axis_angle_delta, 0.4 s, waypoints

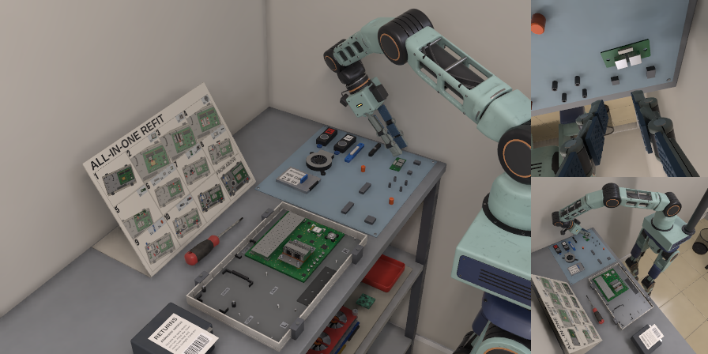R 426 -317 80, -63 -4 -78, 7 -100 -1, 31. Base. Camera -136 1072 1077, 47 -65 -60, -83 -56 -3

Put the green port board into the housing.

position: -0.3 -2.1 -2.3; rotation: -0.83 0.42 0.36 0.4
base: 0.1 -0.1 0.0
